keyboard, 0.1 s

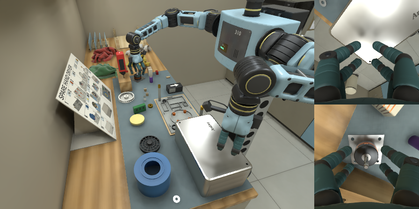R -147 522 1014, 1 100 0, 74 0 -67, 49, tips 19 -33 131, 19 33 131, -19 33 131, -19 -33 131. L 194 397 312, 0 100 0, 50 0 87, 19, tips 19 18 131, 19 -18 131, -19 -17 131, -19 17 131. Base. Camera 1440, -2 62 79, 100 3 0

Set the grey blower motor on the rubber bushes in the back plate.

R> f4 L> x1
